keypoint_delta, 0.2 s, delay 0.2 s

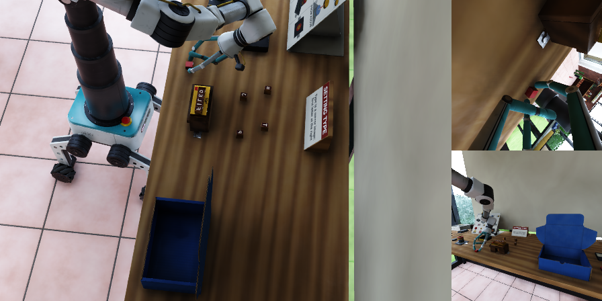R -80 1562 1191, -71 71 1, -71 -71 2, 59, tips 0 53 154, 23 13 200, -23 14 199. Base. Camera 1568, 1 87 49, 100 -2 0

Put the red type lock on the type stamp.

R500500500490489500511510500t500500499i490495500m510494500 B500500500
